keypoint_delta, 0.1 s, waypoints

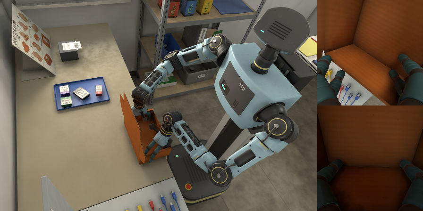R 13 1031 701, 0 100 3, -90 1 -43, 105, tips 20 -58 129, 19 63 128, -19 53 131, -19 -54 131. L 110 995 479, -26 90 -35, 61 43 66, 112, tips 19 60 131, 19 -76 124, -19 -60 131, -19 48 134. Base. Camera 1794, 10 78 62, 99 -13 0

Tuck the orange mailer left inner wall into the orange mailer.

R502515503482501496509498511t499505502i500492503r500501500 L493508493517495503514517512i500539511m500500500r500511498 B500500500
